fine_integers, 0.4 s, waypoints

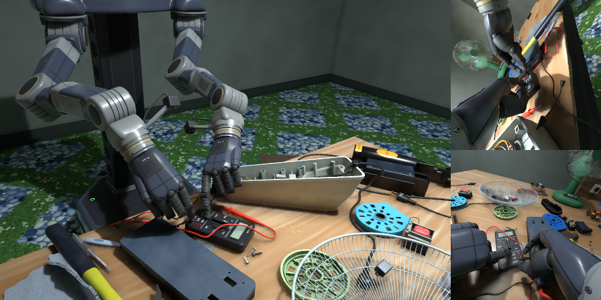R 756 -194 56, 10 41 -91, 99 -16 4, 8, tips 15 31 124, 16 63 125, 6 44 74, -10 41 65, -21 39 60. L 745 -94 24, 40 3 -91, -51 84 -20, 0, tips 32 -78 94, 29 -110 121, 5 -40 64, -10 -38 59, -22 -38 55. Camera 1228 -463 468, -71 53 -46, 58 81 4
75607,-19429,5565,-21615,-18530,-5075,784,1513,3057,12446,1551,6297,12538,582,4386,7419,-1019,4074,6545,-2134,3920,5972,74540,-9415,2385,-7911,26135,-1223,0,3220,-7808,9398,2878,-11019,12132,504,-4033,6381,-973,-3783,5906,-2203,-3758,5451

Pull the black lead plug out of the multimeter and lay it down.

75809,-19323,3908,-21603,-18509,-5084,652,1445,3079,12468,1537,6274,12534,569,4396,7436,-1024,4081,6501,-2070,3896,5921,73869,-9222,512,-7601,26427,-325,0,3280,-7825,9477,3147,-8677,12645,504,-3987,6445,-942,-3767,5936,-2165,-3688,5489
